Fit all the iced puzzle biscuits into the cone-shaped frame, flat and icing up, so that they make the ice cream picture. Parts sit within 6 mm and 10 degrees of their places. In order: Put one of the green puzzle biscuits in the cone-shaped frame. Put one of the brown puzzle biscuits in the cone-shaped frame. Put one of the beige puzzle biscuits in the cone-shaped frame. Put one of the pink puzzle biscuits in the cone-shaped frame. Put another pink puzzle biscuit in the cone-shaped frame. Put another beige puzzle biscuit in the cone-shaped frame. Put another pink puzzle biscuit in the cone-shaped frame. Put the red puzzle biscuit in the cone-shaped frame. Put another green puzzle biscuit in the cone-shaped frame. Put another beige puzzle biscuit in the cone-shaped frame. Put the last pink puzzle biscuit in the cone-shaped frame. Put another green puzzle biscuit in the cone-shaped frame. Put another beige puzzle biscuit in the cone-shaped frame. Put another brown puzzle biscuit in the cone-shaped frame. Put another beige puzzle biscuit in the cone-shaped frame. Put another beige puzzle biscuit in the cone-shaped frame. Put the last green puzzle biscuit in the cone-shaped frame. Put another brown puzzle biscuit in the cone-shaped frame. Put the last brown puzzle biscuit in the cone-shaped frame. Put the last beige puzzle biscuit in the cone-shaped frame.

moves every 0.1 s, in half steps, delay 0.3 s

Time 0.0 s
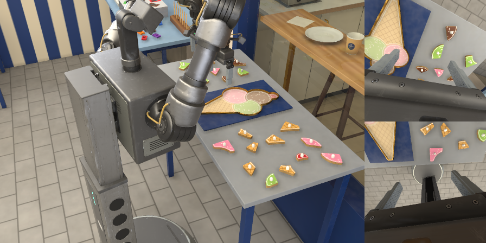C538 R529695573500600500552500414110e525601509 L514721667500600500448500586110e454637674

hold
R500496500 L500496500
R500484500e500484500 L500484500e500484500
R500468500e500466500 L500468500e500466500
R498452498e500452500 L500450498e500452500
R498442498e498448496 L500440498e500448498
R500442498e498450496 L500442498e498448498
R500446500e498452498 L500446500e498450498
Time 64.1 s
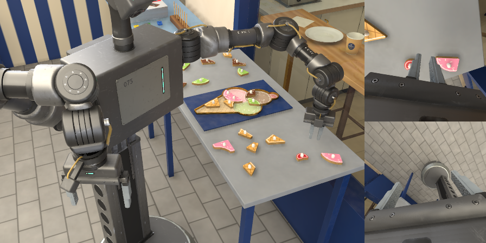C538 R450668394500600500400500507110e389596407 L631758550499600500598501480019e592663585

L536504466500464498500
L522502480500480498500
L512500490502490498500
L506500498
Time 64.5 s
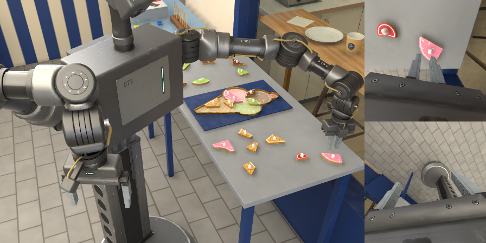C538 R450668394500600500400500507110e389596407 L642759537499600499598501519019e593668564

hold
L500500500500500500500
L500500500
hold
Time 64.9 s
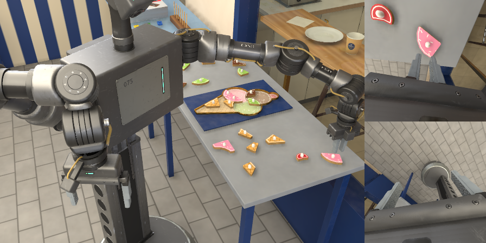C538 R450668394500600500400500507110e389596407 L644759535500600500596500526019e593669560

L500504504
L498512508
L496526514
L496536520
L496542520
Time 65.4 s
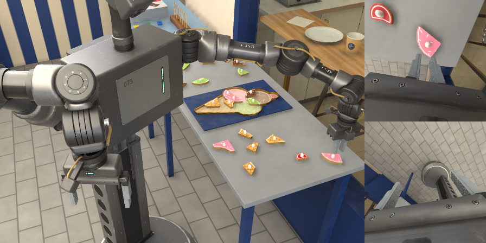C538 R450668394500600500400500507110e389596407 L644759535500600500596500526019e592670560

L496540516
L498534508
L500524504
L500514500
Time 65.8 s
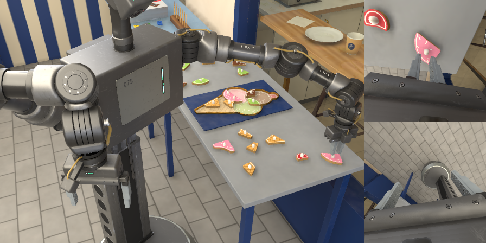C538 R450668394500600500400500507110e389596407 L644766539500600500596500526019e592674562

hold
hold
hold
L500498500500500500492
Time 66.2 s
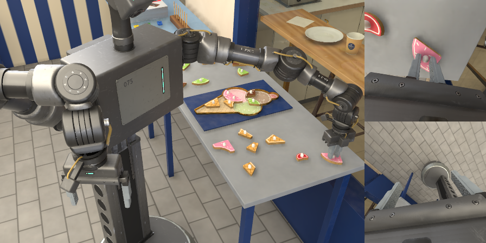C538 R450668394500600500400500507110e389596407 L644771540500600500596500526019e592676561

hold
hold
hold
L500492502
L500480502
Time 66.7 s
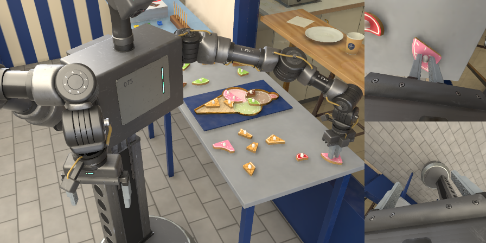C538 R450668394500600500400500507110e389596407 L644771540500600500596500526012e592676561

L498466504498502500500
L492456510498506500500
L482452524500512500500
L473456540500522500500e505452582
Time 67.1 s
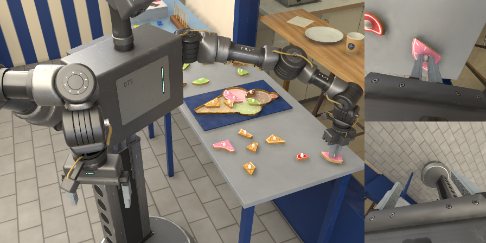C538 R450668394500600500400500507110e389596407 L644767540500600500597500526012e592674564

L459466561500534500500e495458606
L445480581500546502500e488468618
L433488597500554502500
L425496607500560502500
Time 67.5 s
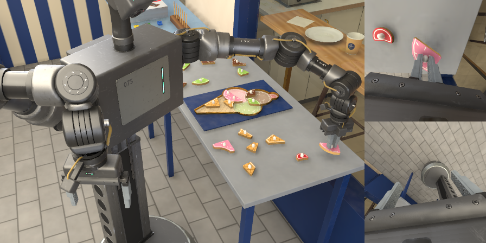C538 R450668394500600500400500507110e389596407 L639759547500600500599500512012e593666579

L421498613500562500500
L421500613500562500500
L421500613500562500500
L421500613500562502500
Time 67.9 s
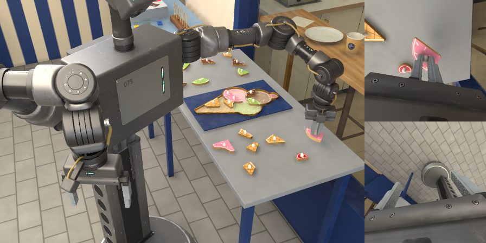C538 R450668394500600500400500507110e389596407 L625758567500600500597500474012e586662605

L421500615500562502500
L421500615500562502500
L421500613500562500500
L421500615500564500500e401504589
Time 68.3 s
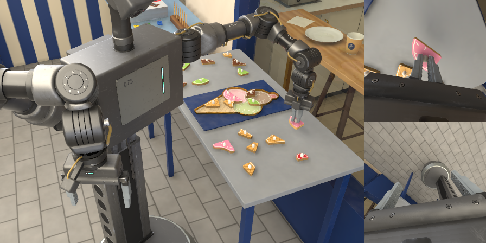C538 R450668394500600500400500507110e389596407 L610758589500600500578500437012e573662628

L421500613500562500500e395504583
L421500613500562500500e391502575
L421500613500562502500e393496563
L421500615500564502500e393490555
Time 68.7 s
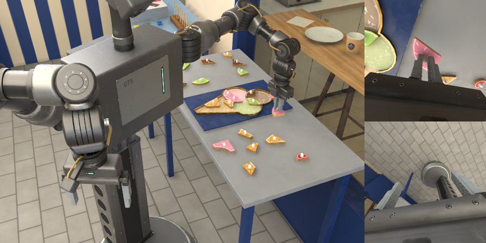C538 R450668394500600500400500507110e389596407 L595758611500600500546500411012e554662646

L421500615500564500500e393482547
L421500615500562500500e397476541
L423500613500562500500e406472529
L427502607500562500500e414470523
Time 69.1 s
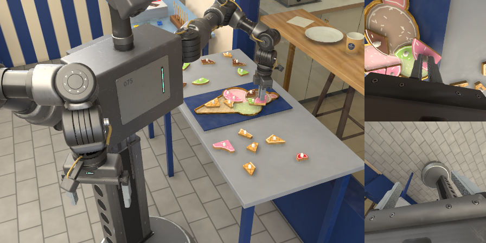C538 R450668394500600500400500507110e389596407 L580758633500600500506500400012e533661658

L433504597500560500500e430474515
L443508585500556500500e442480511
L455510569500546500500
L467512550500534500500
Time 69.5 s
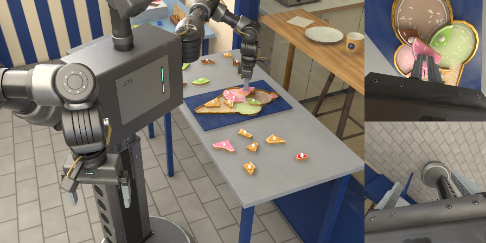C538 R450668394500600500400500507110e389596407 L566758653500600499466499406012e516655662

L476510532502522500500
L486510518502512500500
L494506508
L498502504500502500500
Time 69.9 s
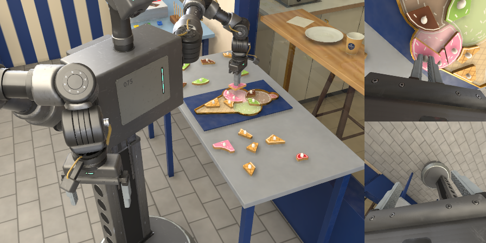C538 R450668394500600500400500507110e389596407 L559760664499600500444499417012e510653663

hold
hold
hold
L500504498
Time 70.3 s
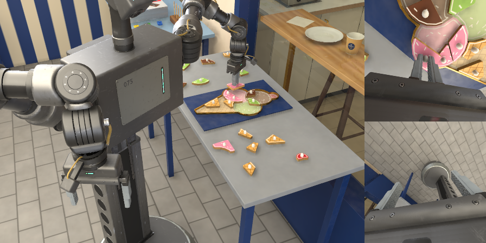C538 R450668394500600500400500507110e389596407 L558761666500600500441500419012e510653663

L500508498
L500516498
L500522500
L500528500
L500528500500502498500
L500522498
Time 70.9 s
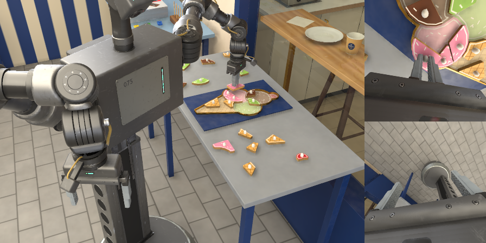C538 R450668394500600500400500507110e389596407 L558763665499600500442500419012e511655663

L500514500
L500506500500500500500
hold
hold
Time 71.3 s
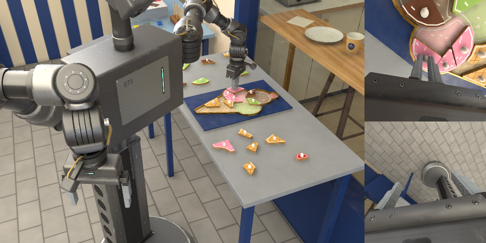C538 R450668394500600500400500507110e389596407 L558768665500600500441500419012e512658663

hold
L500502500500500500507
Le496508500
hold
hold
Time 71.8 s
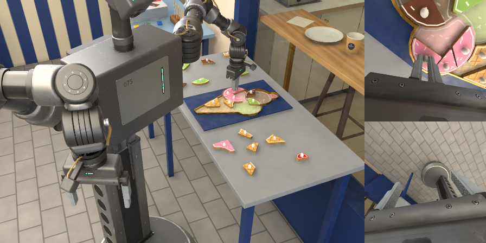C538 R450668394500600500400500507110e389596407 L558768665500600500441500419012e512658663

L498494500
L500482500
L502470496500498500500
L504462490500496500500
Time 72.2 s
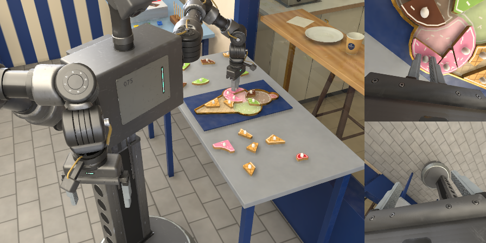C538 R450668394500600500400500507110e389596407 L558769665500600500441500419019e511659663

L510462474500490502500
L517464456500484502500
L529472434500474500500e516500498
L537482412498466500500e530512496
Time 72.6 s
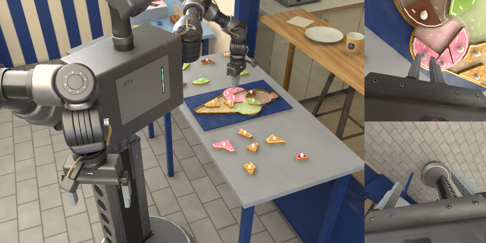C538 R450668394500600500400500507110e389596407 L559762663500600500444500417019e510654663

L545490393498460500500e550520491
L548496381500456500500e568522487
L552500375500454500500e582526481
L554500373500454500500e596524473
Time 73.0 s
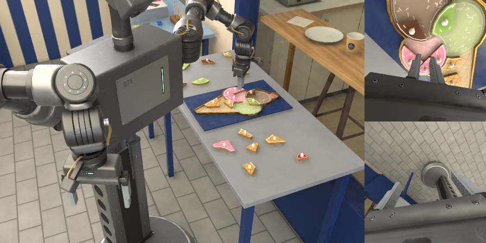C538 R450668394500600500400500507110e389596407 L565758648500600500462499408019e516655662

L552500375500454500500e606518463
L552500373500454500500e611516453
L552498373500454500500e613516443
L552498373498454502500
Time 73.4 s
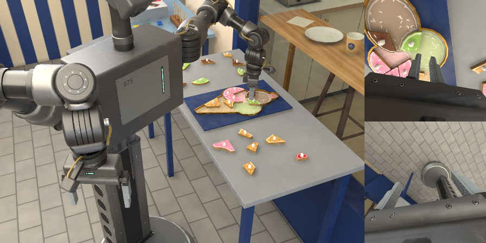C538 R450668394500600500400500507110e389596407 L575758624500600500491500400019e534660657

L554498373498454500500
L552500373500452500500
L552500373500452500500
L552500375500454500500
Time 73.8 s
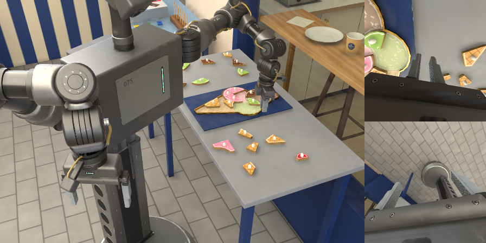C538 R450668394500600500400500507110e389596407 L586758599500600500521500402019e556662645

L552500373500454500500
L552498373500454500500
L550498377500454500500e569500387
L548498379500454500500e560496383
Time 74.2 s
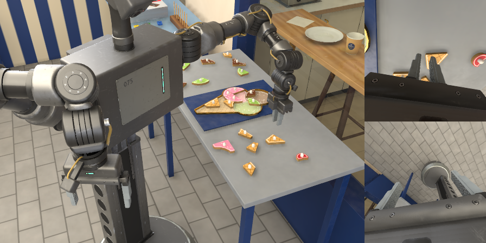C538 R450668394500600500400500507110e389596407 L596758575500600500550500414019e575662625

L545500391500456500500e547498393
L539502405500460500500e535500406
L531502428498468498500
L523502444498476498500
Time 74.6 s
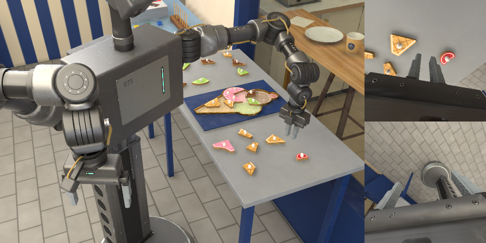C538 R450668394500600500400500507110e389596407 L605758551499600500574501433019e587662603

L516504464500484500500
L508504480500492500500
L504502490500496500500
hold
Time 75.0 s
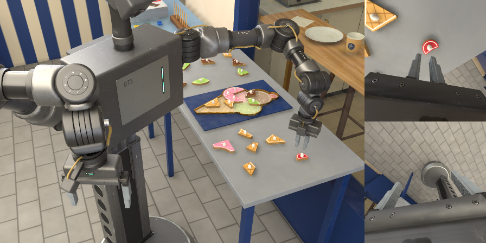C538 R450668394500600500400500507110e389596407 L610758540500600500585500447019e591663591

hold
hold
L502508506
L504520510
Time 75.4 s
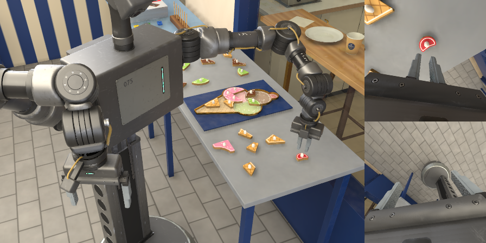C538 R450668394500600500400500507110e389596407 L611759538500600500586500448019e591663589

L508532516
L510540518
L508542516
L506540510
L502528504
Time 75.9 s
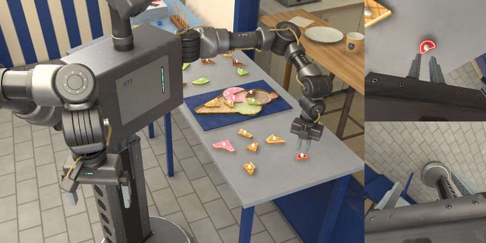C538 R450668394500600500400500507110e389596407 L612763540500600500586500448019e591666590

L500518502
L500508500
hold
hold
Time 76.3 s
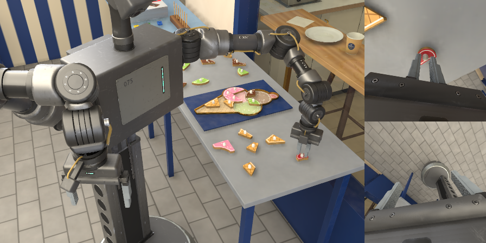C538 R450668394500600500400500507110e389596407 L613770542499600500586500448019e591669589

hold
L500498500500500500492
hold
hold
hold
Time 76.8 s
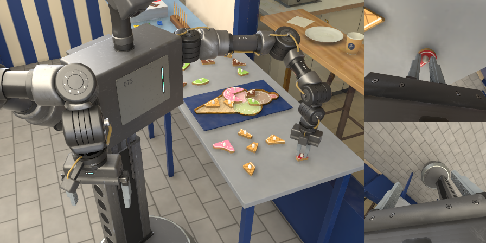C538 R450668394500600500400500507110e389596407 L613770542500600500586500448019e591669589

L500494500
L500480500
L500466504500502498500
L498454512500504498500
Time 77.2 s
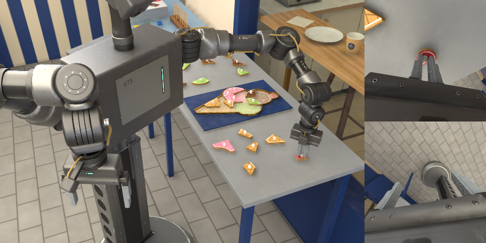C538 R450668394500600500400500507110e389596407 L613770542500600500586500448012e591669589

L496454528500512500500
L497458548500522500500
L495468572500534500500
L491480596500542500500
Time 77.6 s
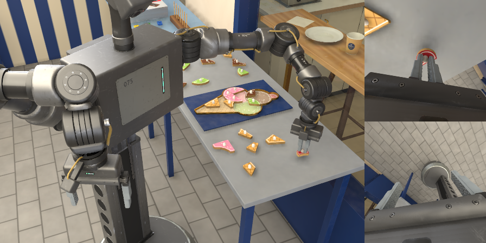C538 R450668394500600500400500507110e389596407 L613762544500600500584499445012e590665594

L491488614500550502500
L490496628502554500500
L490500634502558500500
L488500636500558500500
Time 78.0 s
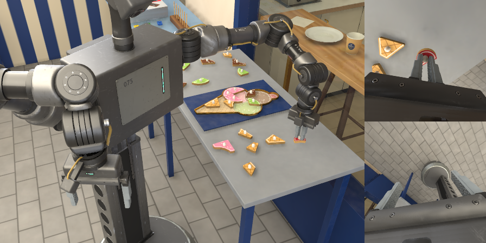C538 R450668394500600500400500507110e389596407 L612758561500600499567499425012e584662609

L488500634500558500500
L488500636500558500500
L490500636500560500500
L490500636500560500500e433502565
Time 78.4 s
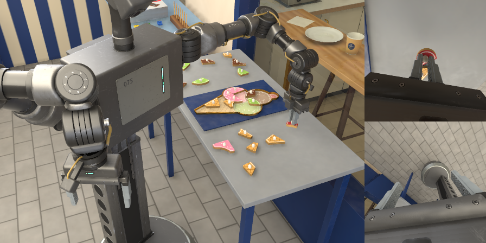C538 R450668394500600500400500507110e389596407 L609758587500600500534500406012e573662628

L490500636500560500500e435506557
L488500634502558500500e441506549
L490500632502558500500
L490502628502558500500
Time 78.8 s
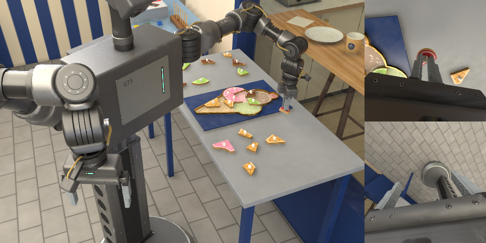C538 R450668394500600500400500507110e389596407 L607758614500600499495499400012e560662641

L492504618500556500500
L491508602500552498500
L493512580500544498500
L495512560502532500500
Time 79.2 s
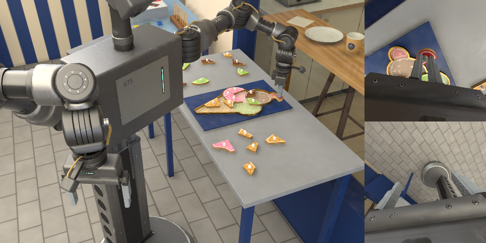C538 R450668394500600500400500507110e389596407 L605758638500600500458499409012e552662647

L498510538502520500500
L500508522500512500500
L498506510
hold
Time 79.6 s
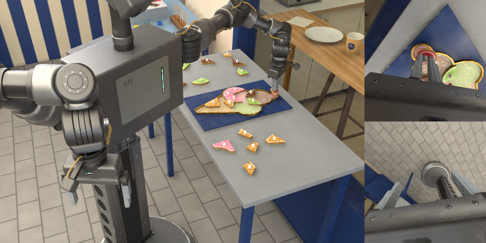C538 R450668394500600500400500507110e389596407 L605760651500600500439500421012e551660648

hold
hold
L500504500
L500508500502500500500
L500516500
